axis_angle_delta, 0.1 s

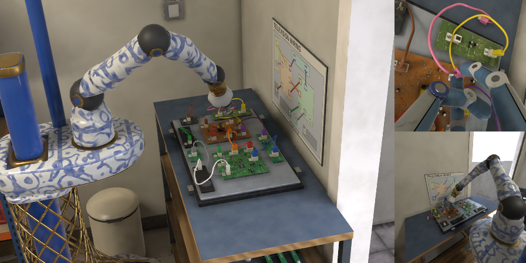R 555 129 100, 24 54 -80, 97 -22 14, 17, tips 0 28 102, 11 1 149, -9 -1 147. Base. Camera 104 -1693 1053, 16 86 -49, 97 -22 -6

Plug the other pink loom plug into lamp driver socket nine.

position: 0.1 0.2 0.1; rotation: -0.42 -0.61 0.67 14.9; gripper: 0.2; thumb: 0.0 0.0 -0.1; index: -1.2 -0.2 -0.5; middle: 1.2 -0.2 -0.5
base: 0.0 0.0 0.0
